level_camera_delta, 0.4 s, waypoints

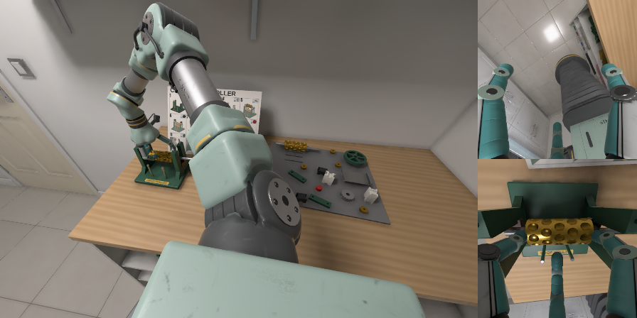R -315 477 535, 8 100 3, 75 -5 -66, 67, tips 0 -59 146, 55 35 147, -1 0 135. L -422 149 -24, 0 100 0, 18 0 98, 142, tips 0 82 147, 71 -41 147, -71 -41 147. Base. Head -80 42. Camera 582, 0 67 74, 100 0 0

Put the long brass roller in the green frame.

R496502500501500499485t499528497i474464494m500500500 L501500499 B500500500 E500500
